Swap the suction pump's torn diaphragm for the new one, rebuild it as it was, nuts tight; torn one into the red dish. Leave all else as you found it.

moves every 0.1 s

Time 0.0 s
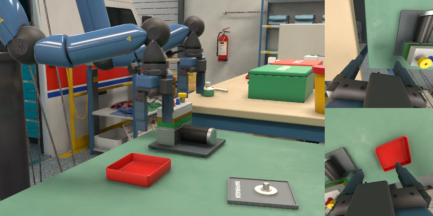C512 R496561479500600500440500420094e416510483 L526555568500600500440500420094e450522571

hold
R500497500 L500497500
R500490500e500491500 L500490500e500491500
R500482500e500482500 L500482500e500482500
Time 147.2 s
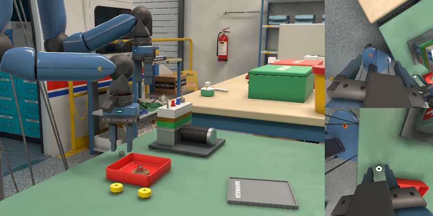C512 R472585499500600500600500490034e396512478 L483547583503600500538499408094e405513588

R500513501
R500507500
R500503500
hold
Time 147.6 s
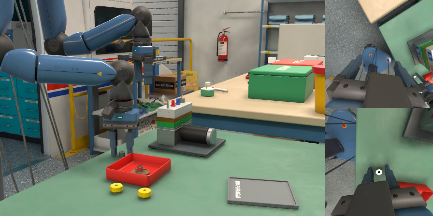C512 R472588500500600500600500490034e397513478 L483547583503600500538499408094e405513588

hold
R500500500500500499474
hold
hold
hold
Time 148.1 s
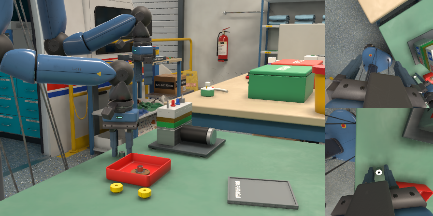C512 R472588500501600500600499490023e396513478 L483547583503600500538499408094e405513588

hold
hold
hold
hold
R500488500
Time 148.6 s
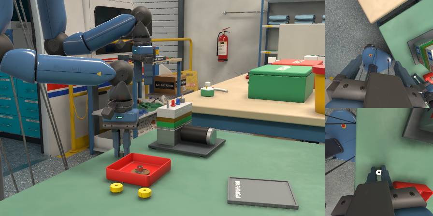C512 R472587500501600500600500490017e396513478 L483547583503600500538499408094e405513588

R502475501
R508463505500499501500
R514455509
R521454512499498500500
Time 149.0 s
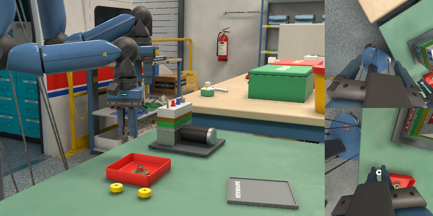C512 R476570502500600500600500491017e398513478 L482546583503600500538499408094e405513588

R526457515500497500500
R530461518500497501500
R533464519500497500500
R536468521500497500500
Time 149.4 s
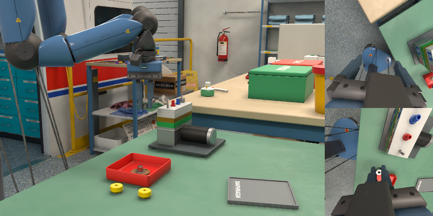C512 R490553510500600500600500496017e414513483 L483547583503600500538499408094e405513588

R537473522500497500500
R534481520500498500500
R528491517500498500500
R516499510
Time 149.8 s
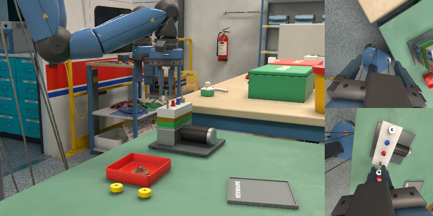C512 R504546519500600500600500500017e431509490 L483547583503600500538499408094e405513588

R505504502
R500503499
hold
hold
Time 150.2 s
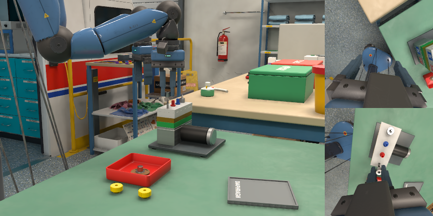C512 R504547518500600500600500500017e432509491 L482546583503600500538499408094e405513588

hold
hold
R501502501
R501504500
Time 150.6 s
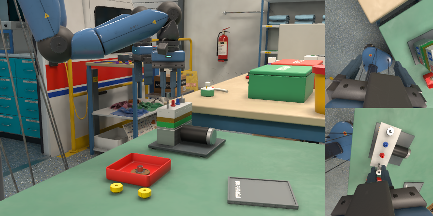C512 R505548519500600500600500500017e432509491 L483547583503600500538499408094e405513588

R500505500
R499505500
R499505500
R500505500
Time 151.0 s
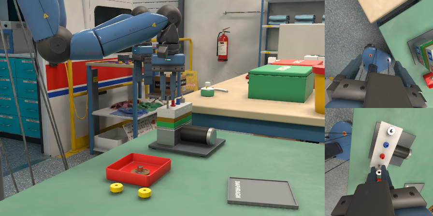C512 R504551519500600500600500500017e432509491 L483547583503600500538499408094e405513588

R500504500
R500504500
R500505500
R500505500
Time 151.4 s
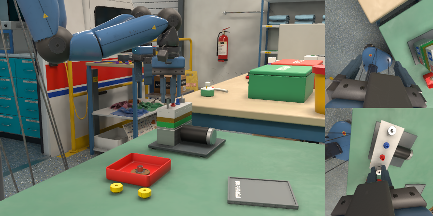C512 R504553519500600500600500500017e431509490 L483547583503600500538499408094e405513588

R500504500
R500505500
R500500500
hold
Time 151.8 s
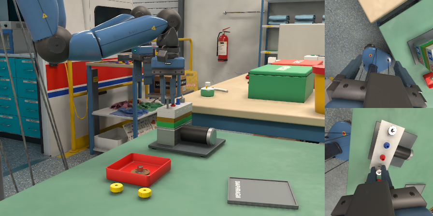C512 R504553519500600500600500500017e431509490 L482547583503600500538499408094e405513588

hold
hold
hold
hold
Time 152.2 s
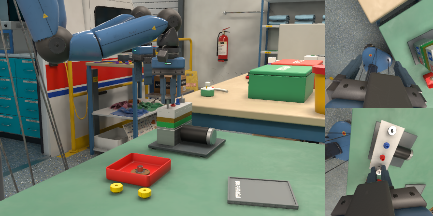C512 R504553519500600500600500500017e431509490 L483547583503600500538499408094e405513588

hold
R500502500
R500504500
R500506500
R500507500
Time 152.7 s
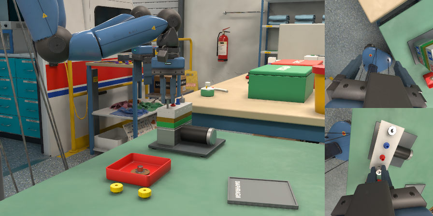C512 R504553519501600500600499500017e431509491 L482546583503600500538499408094e405513588

R500509500
R500511500
R500512500
R500513500
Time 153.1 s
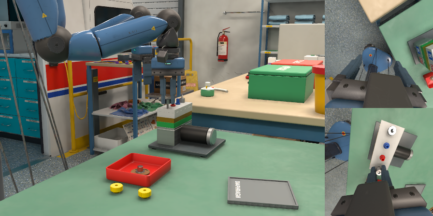C512 R504553519501600500600499500017e431509491 L482546583503600500538499408094e405513588

hold
R502501500 L502501500
R502500500500500500500
hold
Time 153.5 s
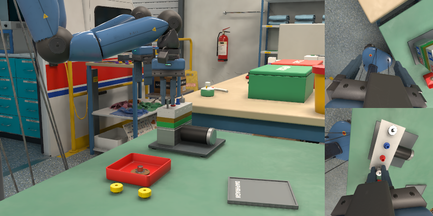C512 R504554519500600499600500500017e431509491 L483547583503600500538499408094e405513588

hold
hold
hold
R502501501
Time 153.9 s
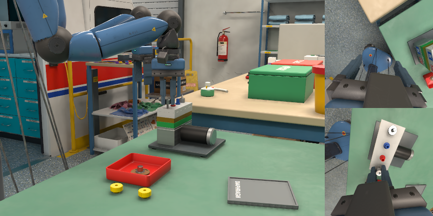C512 R504554519500600500600500500017e431509490 L482547583503600500538499408094e405513588

R502503501
R502504501501500499500
R502503501
R502503500
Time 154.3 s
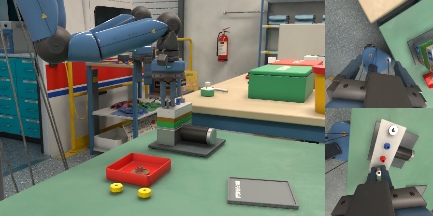C512 R504555519500600500600500499017e431509490 L482547583503600500538499408094e405513588

R502503500500500500517
R502502501
hold
hold
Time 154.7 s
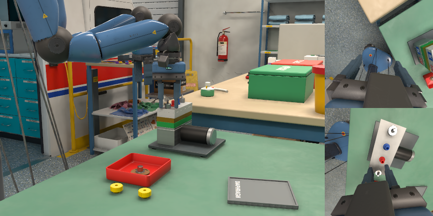C512 R505556519500600500600500499034e431509490 L483547583503600500538499408094e405513588

hold
hold
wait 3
R500500499
hold
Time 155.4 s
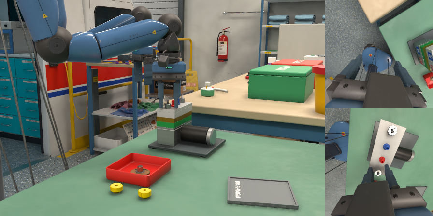C512 R505556519500600500600500500034e431509490 L483547583503600500538499408094e405513588

hold
R499499499
R498495494
R497492485500499500500
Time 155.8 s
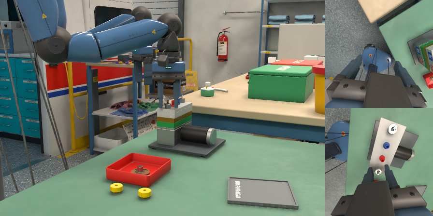C512 R505555518500600500600500499034e431510490 L483547583503600500538499408094e405513588

R495497470
R494504458500498500500
R492509452500498500500
R492511450500498499508
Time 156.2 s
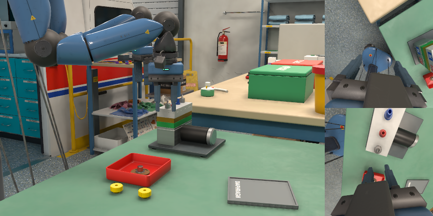C512 R502556501500600501600500502034e425511485 L483547583503600500538499408094e405513588

R492512450500498500500
R493513452499498500500
R493514452499498500500
R492515452499498500500
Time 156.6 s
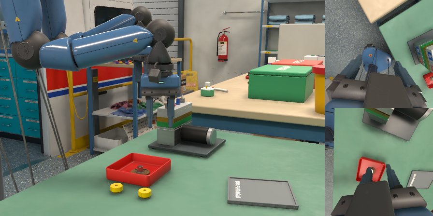C512 R499562479500600501600499505042e419512481 L483547583503600500538499408094e405513588

R493515452499498500500
R492516452499498500500
R493516452499498500500
R493517452500498500500
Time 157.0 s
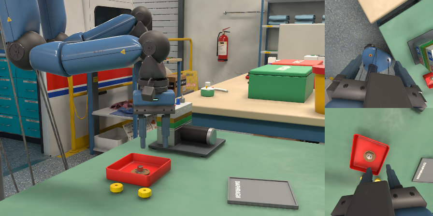C512 R495569458500600501600500508042e418512478 L483547583503600500538499408094e405513588

R493517453500498500500
R493519454499498500500
R495519460
R496518470499499500500
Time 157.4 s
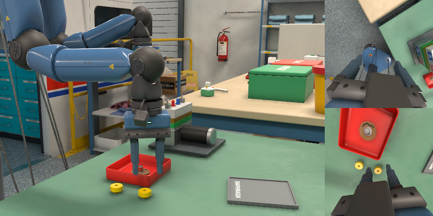C512 R492578438500600501599500511042e421512474 L483547583503600500538499408094e405513588

R498513483
R500507495
R500503500
hold
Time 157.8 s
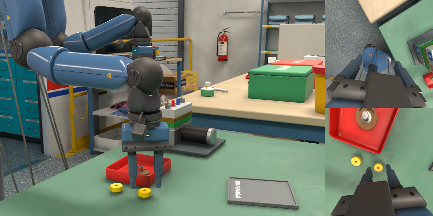C512 R492582434500600501599500512042e423511472 L483547583503600500538499408094e405513588

hold
hold
R499507500
R499514500
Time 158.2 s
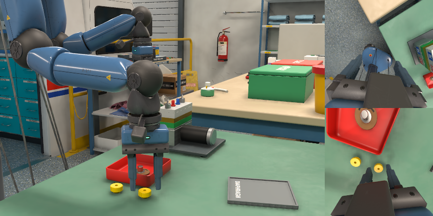C512 R491584434500600501599500512042e423511472 L483547583503600500538499408094e405513588

R499512501
R500506500
R500503500
hold
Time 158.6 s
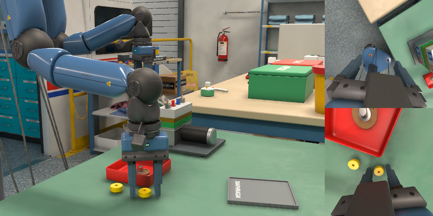C512 R491587434500600500599500512042e423511472 L483547583503600500538499408094e405513588

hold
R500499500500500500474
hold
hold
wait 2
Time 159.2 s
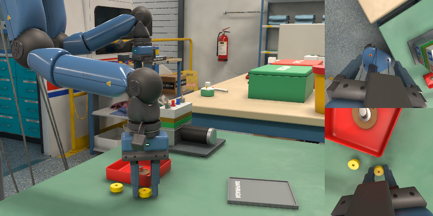C512 R491587434500600500599500512026e423511472 L483547583503600500538499408094e405513588

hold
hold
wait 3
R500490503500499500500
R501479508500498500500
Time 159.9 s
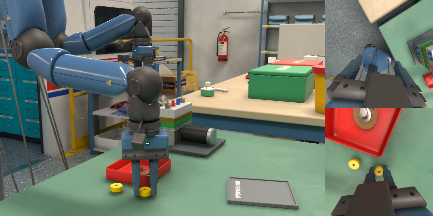C512 R492585434500600500599500512025e423511472 L483547583503600500538499408094e405513588

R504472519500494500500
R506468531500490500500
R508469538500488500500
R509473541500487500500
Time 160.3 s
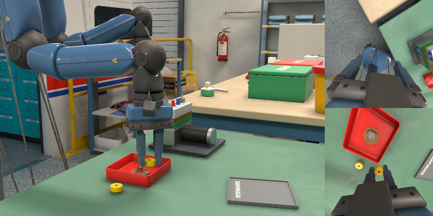C512 R494572446501600500597499525026e419512476 L483547583503600500538499408094e405513588

R510475543501487500500
R511477544501487500500
R511478544501486500500
R511479545500486500500
